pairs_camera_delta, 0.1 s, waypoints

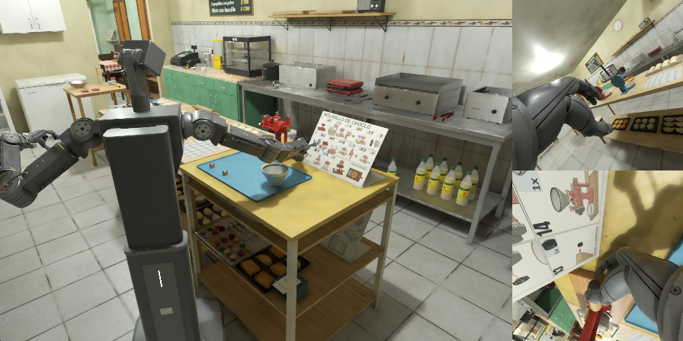R 240 -108 1883, 2 -43 90, 2 90 43, 20, tips 13 16 105, 13 62 105, 5 36 62, -8 34 55, -18 33 50. L -924 -124 1545, 28 42 86, -8 91 -41, 45, tips 12 -10 105, 20 -68 105, 5 -68 105, -9 -34 56, -18 -32 50. Base. Camera 765, -3 -91 -42

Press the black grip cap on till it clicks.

R: position x=-10 y=-4 z=+9 rotation rx=+0.6 ry=-0.6 rz=+0.0 grip=-1 thumb thumb_x=+0 thumb_y=+0 thumb_z=+0 index index_x=+0 index_y=+0 index_z=+0 middle middle_x=+0 middle_y=+0 middle_z=+0 ring ring_x=+0 ring_y=+0 ring_z=-1 little little_x=+0 little_y=+0 little_z=+0 | L: position x=+1 y=+0 z=-1 rotation rx=+0.1 ry=-0.3 rz=-0.3 grip=+1 thumb thumb_x=+0 thumb_y=+0 thumb_z=+0 index index_x=+0 index_y=+0 index_z=+0 ring ring_x=+0 ring_y=+0 ring_z=-1 little little_x=+0 little_y=+0 little_z=+0 | base forward=+0 left=+0 turn_left=+0.0
